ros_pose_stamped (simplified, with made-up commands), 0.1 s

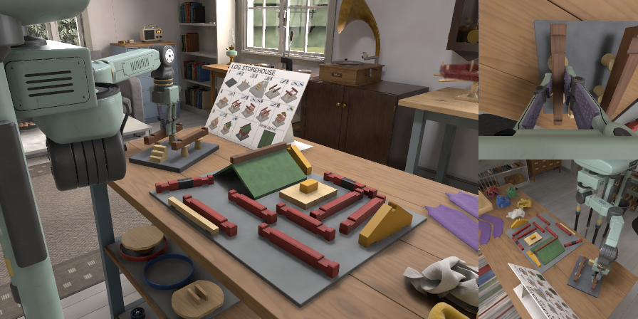R 638 512 881, 0 0 -100, 42 -91 0, 19. Base. Camera 65 -613 1253, 58 73 -37, 78 -62 0
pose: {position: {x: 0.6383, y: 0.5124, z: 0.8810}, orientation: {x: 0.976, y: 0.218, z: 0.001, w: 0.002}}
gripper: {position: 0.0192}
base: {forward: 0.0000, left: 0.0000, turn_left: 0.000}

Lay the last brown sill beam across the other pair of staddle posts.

gripper: {position: 0.0303}
base: {forward: -0.0002, left: -0.0001, turn_left: 0.000}
